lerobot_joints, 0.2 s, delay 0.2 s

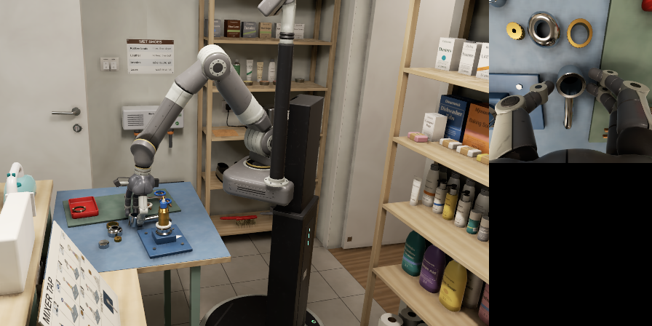R joints -64 32 -24 119 19 30 55, 424 332 40, 10 6 -99, 73 -68 3, 60, tips 0 -43 175, 30 40 178, 0 40 178, -30 123 159. Torso joints 774. Base. Camera -563 1661 834, 37 -87 -33, -91 -40 5
{"j1.pos": -63.6, "j2.pos": 32.5, "j3.pos": -24.0, "j4.pos": 119.5, "j5.pos": 19.1, "j6.pos": 30.3, "j7.pos": 55.1, "grip.pos": 39, "thumb_x.pos": 0.0, "thumb_y.pos": -42.9, "thumb_z.pos": 175.2, "index_x.pos": 30.3, "index_y.pos": 40.3, "index_z.pos": 177.7, "middle_x.pos": 0.0, "middle_y.pos": 40.3, "middle_z.pos": 177.9, "ring_x.pos": -30.3, "ring_y.pos": 122.8, "ring_z.pos": 158.7, "t1.pos": 773.8, "forward.pos": 0.0, "left.pos": 0.0, "turn_left.pos": 0.0}

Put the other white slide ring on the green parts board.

{"j1.pos": -68.8, "j2.pos": 24.9, "j3.pos": -29.3, "j4.pos": 119.0, "j5.pos": 9.9, "j6.pos": 39.4, "j7.pos": 56.8, "grip.pos": 39, "thumb_x.pos": 0.0, "thumb_y.pos": -42.6, "thumb_z.pos": 175.3, "index_x.pos": 30.3, "index_y.pos": 40.5, "index_z.pos": 177.7, "middle_x.pos": 0.0, "middle_y.pos": 41.1, "middle_z.pos": 177.9, "ring_x.pos": -30.3, "ring_y.pos": 124.6, "ring_z.pos": 157.1, "t1.pos": 773.8, "forward.pos": -0.1, "left.pos": 0.1, "turn_left.pos": 0.0}
